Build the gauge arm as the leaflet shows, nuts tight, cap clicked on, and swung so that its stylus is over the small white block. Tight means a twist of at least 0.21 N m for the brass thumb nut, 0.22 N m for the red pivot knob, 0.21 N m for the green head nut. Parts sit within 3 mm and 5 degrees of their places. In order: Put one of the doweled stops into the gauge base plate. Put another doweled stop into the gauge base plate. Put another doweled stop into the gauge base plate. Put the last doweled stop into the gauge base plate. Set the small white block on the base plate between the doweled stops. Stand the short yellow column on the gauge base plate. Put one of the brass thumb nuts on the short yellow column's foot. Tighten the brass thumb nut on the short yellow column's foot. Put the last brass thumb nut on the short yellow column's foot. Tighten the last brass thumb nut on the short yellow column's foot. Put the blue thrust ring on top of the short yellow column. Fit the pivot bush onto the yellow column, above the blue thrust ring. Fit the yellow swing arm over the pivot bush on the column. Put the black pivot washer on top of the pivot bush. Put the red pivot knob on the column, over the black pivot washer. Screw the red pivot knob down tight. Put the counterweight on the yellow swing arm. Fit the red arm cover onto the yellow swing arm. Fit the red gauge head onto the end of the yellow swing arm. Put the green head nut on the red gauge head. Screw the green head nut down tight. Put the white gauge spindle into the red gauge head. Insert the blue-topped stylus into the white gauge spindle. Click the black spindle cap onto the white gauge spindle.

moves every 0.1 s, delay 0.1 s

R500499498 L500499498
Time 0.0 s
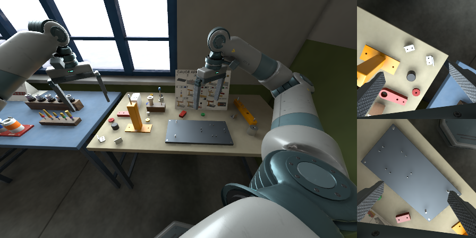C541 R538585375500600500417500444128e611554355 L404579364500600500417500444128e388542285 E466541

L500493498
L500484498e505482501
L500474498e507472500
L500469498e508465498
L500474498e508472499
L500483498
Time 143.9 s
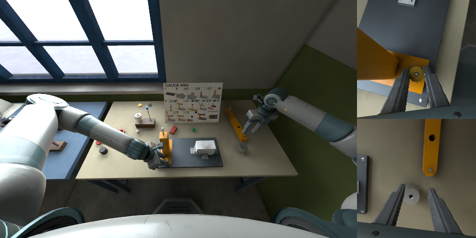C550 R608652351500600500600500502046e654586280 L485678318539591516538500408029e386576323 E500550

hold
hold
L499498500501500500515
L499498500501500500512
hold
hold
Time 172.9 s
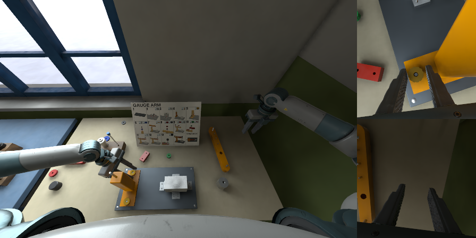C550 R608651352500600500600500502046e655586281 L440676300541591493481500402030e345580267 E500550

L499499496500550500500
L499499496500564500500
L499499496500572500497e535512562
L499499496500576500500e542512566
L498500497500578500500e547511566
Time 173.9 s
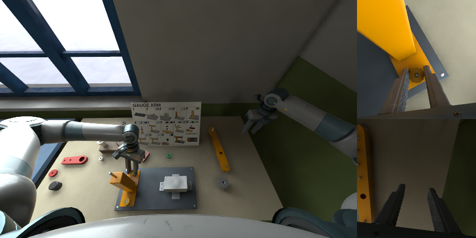C550 R608651351500600500600500502046e654586280 L438676298477591464415499552030e375586310 E500550

L499499501500573500500e545500535
L500499501500560500500
L501499501499545500500
L501499500499526499500
L502499499499513499500
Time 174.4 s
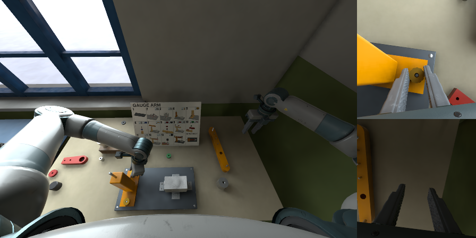C550 R608651351500600500600500502046e654586280 L438676299458590491476499597030e388586320 E500550

hold
hold
hold
L502499498500492499508
L502499498500482499500
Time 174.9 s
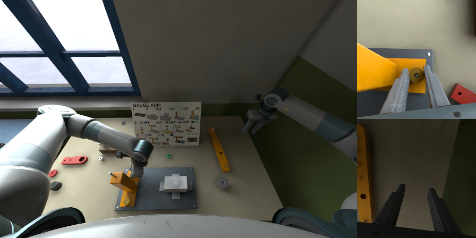C550 R608651351500600500600500502046e655586280 L438676299458590492480500598030e388586321 E500550

L501499498500464499500
L500500498500447499500
L500500497500434499500e461499470
L500500497500427500500
L501499498500424500500
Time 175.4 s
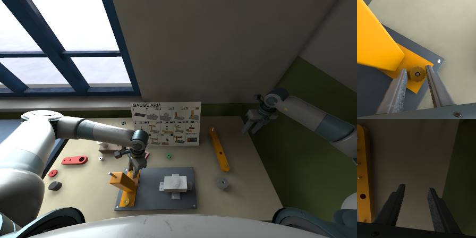C550 R608651351500600500600500502046e654586280 L438676298471591470428500570038e380587315 E500550

L502500498500423500500
L502499499500422499500e449492446
L502500500500422499500
L502499501501422499500
L502499501501423499500
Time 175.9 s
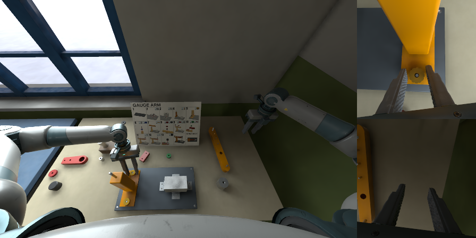C550 R608651351500600500600500502046e655586280 L440676298516591461408500460038e357584291 E500550

L501499501501425499500
L501499501500430499500e469486443
L501498501500442499500
L501498500500457499500
L501498500500474499500
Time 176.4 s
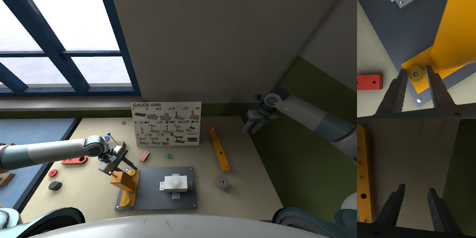C550 R608651352500600500600500502046e655586281 L440676300540591489474500403038e346579270 E500550

hold
hold
hold
hold
hold
L500500498500508500490
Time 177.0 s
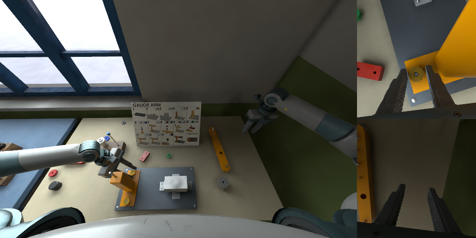C550 R608651352500600500600500502046e655586280 L440676300542591494485500401038e344579267 E500550

L500500498500518500500
L500500497500535500500
L500500497500550500500
L499501496500564500497e528512554
L499501496500572500500e536512563
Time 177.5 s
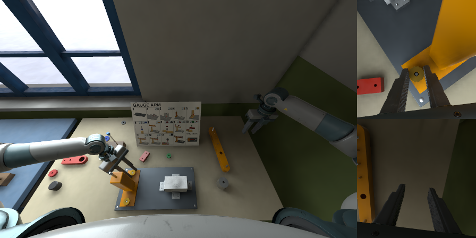C550 R608651352500600500600500502046e655586280 L440676299534591475441500419030e349581278 E500550

L499501496501576500500e542511566
L498501497500578500500
L498501497500578499500
L497500498500579499500
L497500499500578499500e551505552
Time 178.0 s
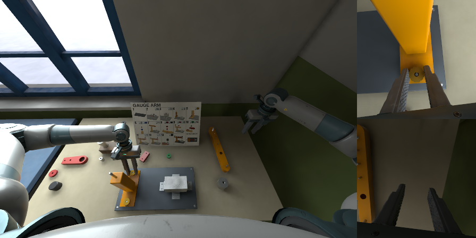C550 R608651351500600500600500502046e654586280 L439676298499591458400499501030e363585298 E500550

L497500500500578500500
L498500500499576500500
L499500501499573500500
L500500501499560500500
L500500500499545500500
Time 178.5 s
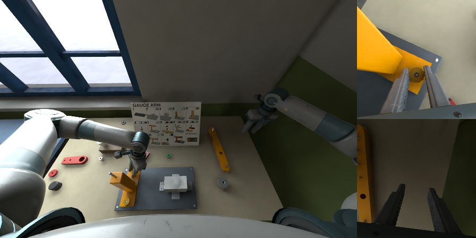C550 R608651351500600500600500502046e654586280 L438676299461591483458499591030e384587318 E500550

L501500500499527500500
L501500499
hold
hold
hold
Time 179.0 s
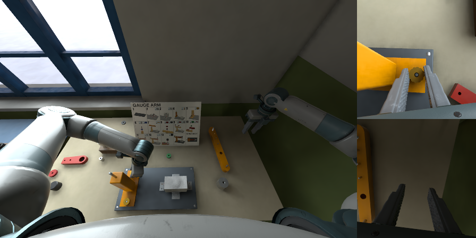C550 R608651351500600500600500502046e654586280 L438676299458590492480499598030e388587320 E500550

L501500498500492499514e498496500
L501500498500482499508
L501500498500464499500
L500499498500448499500
L500499497500434499500
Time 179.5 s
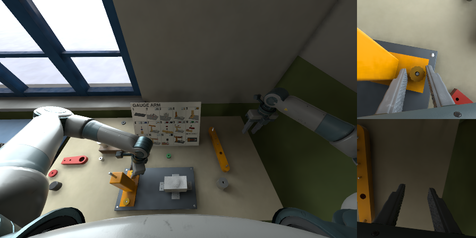C550 R608651351500600500600500502046e654586280 L438677299461591483458500591038e386587319 E500550

L500500497500427499500
L501500498500423500500e451496457
L502500498500423500500
L503499499500422500500
L503499500500422499500
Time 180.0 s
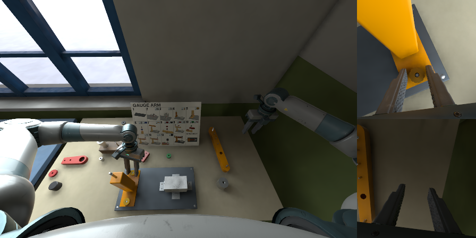C550 R608651351500600500600500502046e655586280 L439677298499591458400499502038e365586300 E500550

L502499501501422499500e452488437
L501499501501423499500
L501499501501426499500
L501499501500430499500
L501498501500442499500
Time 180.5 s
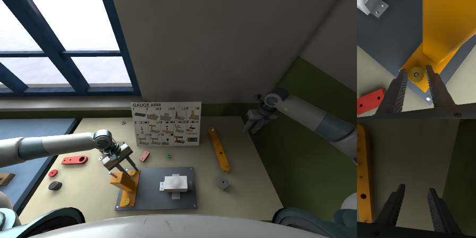C550 R608651351500600500600500502046e655586280 L440677299533591475440500420038e351582280 E500550

L501498500500457499500
L501498500500474499500
hold
hold
hold
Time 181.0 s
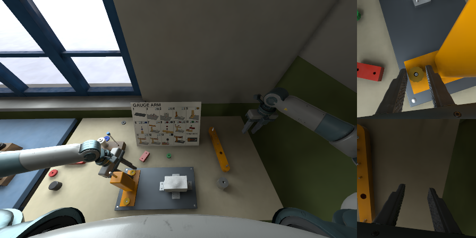C550 R608651352500600500600500502046e655586280 L440676300542591493485500401038e345580267 E500550

hold
hold
L500500498501508500489
L500500498501518500500e505500515
L500500498500535500500
L500500497500550500500
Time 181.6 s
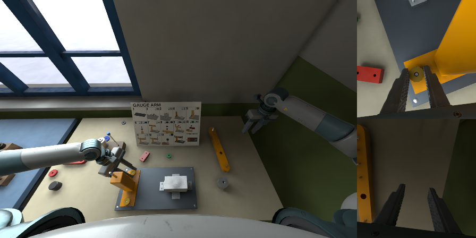C550 R608651352500600500600500502046e655586280 L440676300540591488470500405030e346580270 E500550

L499500496500564500500
L499500496500572500500
L498500496501576500500e542513565
L498500497501578500500e547511566
L497500498501579500500
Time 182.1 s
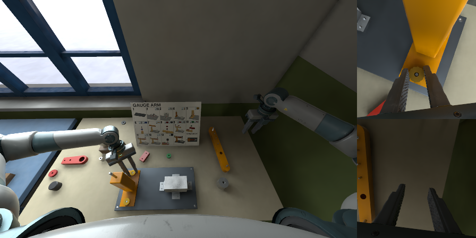C550 R608651351500600500600500502046e655586280 L440676298513591460405500469030e359584292 E500550

L497500498500579500500
L497500499500579500500e552506553
L498500500500578500500
L498500500500576500500
L499500501499573500500
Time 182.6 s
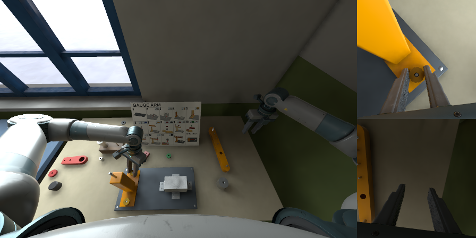C550 R608651351500600500600500502046e654586280 L438676299471591471428499569030e378587313 E500550

L500500501499560500500e535499526
L500499500499545500500
L501499499499527500500
L501499499
hold
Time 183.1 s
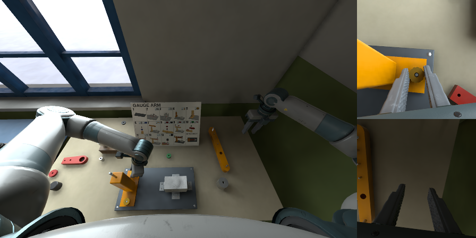C550 R608651351500600500600500502046e654586280 L438677299458590492478499598030e388587320 E500550

hold
hold
L501499498500492499508
L501499498500482499500
L501499498500464499500
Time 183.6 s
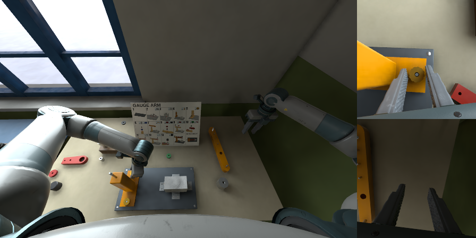C550 R608651351500600500600500502046e654586280 L438677299459591489474500597038e387587320 E500550

L500500497500447499500
L500500497500434499500e461498471
L500500497500427499500
L501500498500424499500
L502500498500423499500
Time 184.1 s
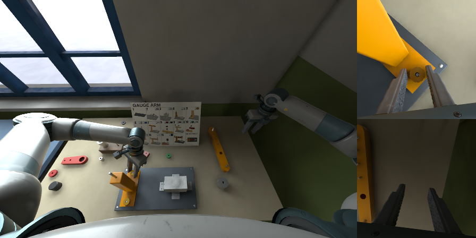C550 R608651351500600500600500502046e654586280 L439677298478591465415500553038e377587312 E500550

L502499499500422500500
L502499500500422500500e451490442
L502499501500422499500
L502499501500423499500
L501499501500425499500
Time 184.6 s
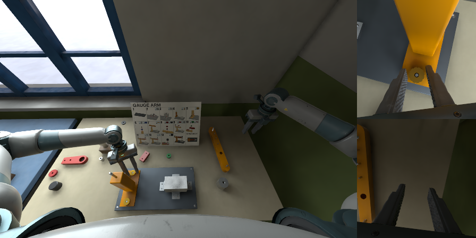C550 R608651351500600500600500502046e655586280 L440677298520591464413500451038e357585290 E500550

L501499501500430499500
L501499501501443499500
L501498500501457499500
L501498500501474499500
L501499500500487499500
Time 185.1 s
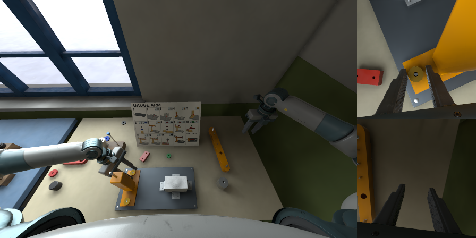C550 R608651352500600500600500502046e655586281 L440677300541591491478500403038e346581269 E500550

L501499500
hold
hold
hold
L500500498500508500490e501498508
L500500498500518500500
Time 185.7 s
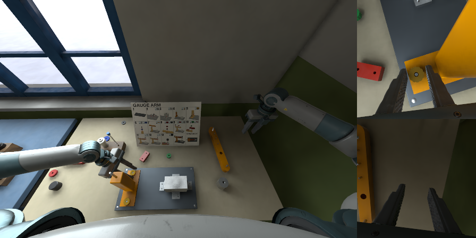C550 R608651352500600500600500502046e655586280 L440677300542591494485500401038e345580267 E500550

L500500498500535500500
L499500496500550500500
L499500496500564500500
L499500496500572500497e535513562
L498500496500576500500e542513566
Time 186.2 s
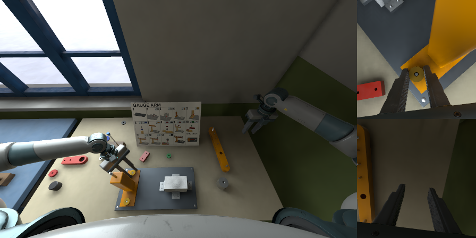C550 R608651352500600500600500502046e655586280 L440677299532591472433500425030e352583282 E500550

L498500497501578500500e546511565
L497500497501578500500
L497500498501579500500
L497500499500579500500e552506553
L497500500500578500500
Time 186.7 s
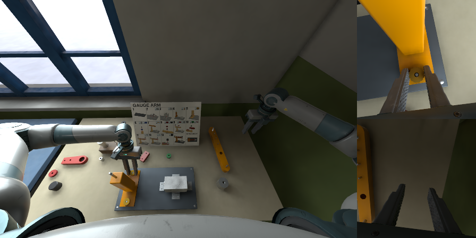C550 R608651351500600500600500502046e654586280 L439677298495591459401500512030e366586301 E500550

L498500501499576500500
L499500501499573500500e544501535
L500499501499560500500
L501499500499545500500
L501499499499527499500
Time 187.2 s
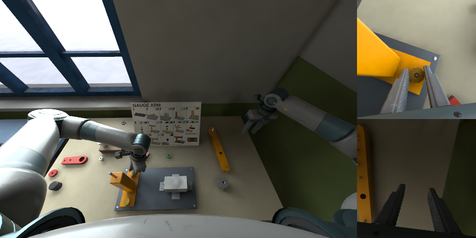C550 R608651351500600500600500502046e654586280 L438677299460591486464499593030e386587319 E500550

hold
hold
hold
hold
L501499498500492500508
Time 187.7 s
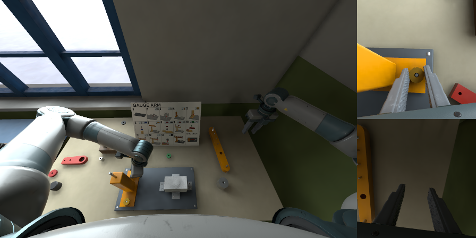C550 R608651351500600500600500502046e655586280 L438677299458591492480500598030e388587320 E500550

L501499497500482500500
L502499497500463499500
L501500497500447499500e471499479
L500500498500434499500
L500500498500427499500
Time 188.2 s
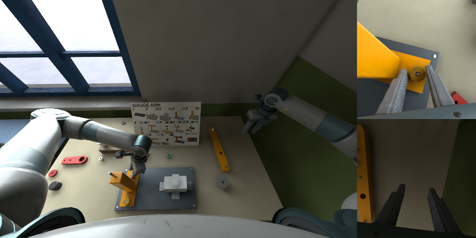C550 R608651351500600500600500502046e654586280 L438677299463591480451500587038e383588317 E500550

L501500498500424499500
L502499498500423499500e451494452
L502499499500422499500
L502499500500422500500
L502499501500422499500
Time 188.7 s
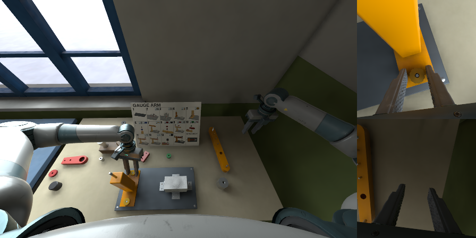C550 R608651351500600500600500502046e655586280 L439677298504591458400500492038e361586295 E500550

L502499501500423499500
L501499501500425499500e462484438
L501499501500430499500
L501498501500443499500
L501498500500457498500
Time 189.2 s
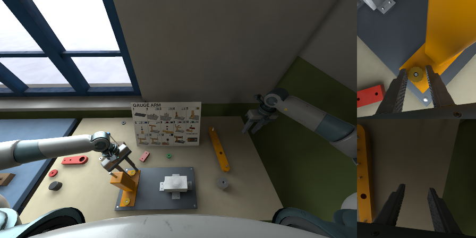C550 R608651352500600500600500502046e655586280 L440677299537591482456500410038e347581272 E500550

L501498500500474499500
hold
hold
hold
hold
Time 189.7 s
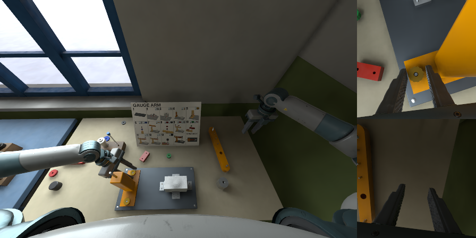C550 R608651352500600500600500502046e655586280 L440677300542591494485500401038e345580267 E500550

hold
L500500498500508500490
L500500498500518500500
L500500497500535500500
L500500496500550500500
L500500496500564500497e527512554
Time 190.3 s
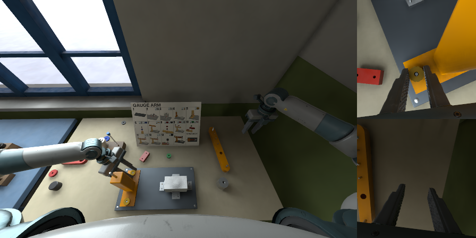C550 R608651352500600500600500502046e655586280 L440677299540591487470500405030e346580270 E500550

L499500496500572500500e535512563
L499500496500576500500e542512567
L498500496500578500500e546512565
L498500497500579500500e550511562
L497500498500579500500
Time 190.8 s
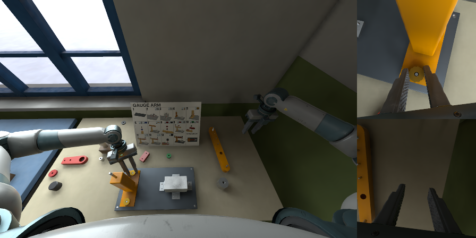C550 R608651351500600500600500502046e655586280 L440677298508591459402500479030e363586297 E500550

L497500498500579499500
L498500499500578499500e550504546
L498500500499576500500
L499500500499573500500
L499500500499560500500
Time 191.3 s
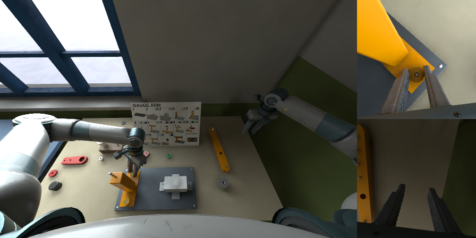C550 R608651351500600500600500502046e654586280 L438677299468591474435499576030e382588315 E500550

L500500500499545500500
L500500499499527500500
hold
hold
hold
